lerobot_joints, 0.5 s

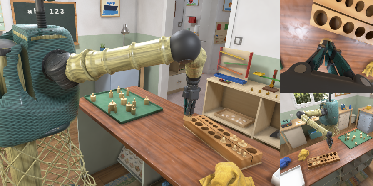R joints 123 55 37 105 -76 -63 49, 697 -401 153, -1 1 -100, -21 -98 0, 5. Torso joints 696. Base. Camera -284 -1191 727, 57 74 -36, 80 -60 3
{"j1.pos": 123.0, "j2.pos": 55.4, "j3.pos": 37.4, "j4.pos": 104.8, "j5.pos": -76.0, "j6.pos": -63.3, "j7.pos": 49.2, "grip.pos": 4, "t1.pos": 695.7, "forward.pos": 0.0, "left.pos": 0.0, "turn_left.pos": 0.0}

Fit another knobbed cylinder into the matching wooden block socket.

{"j1.pos": 123.0, "j2.pos": 60.2, "j3.pos": 36.0, "j4.pos": 94.3, "j5.pos": -74.3, "j6.pos": -66.2, "j7.pos": 34.9, "grip.pos": 0, "t1.pos": 694.7, "forward.pos": 0.0, "left.pos": 0.0, "turn_left.pos": 0.0}
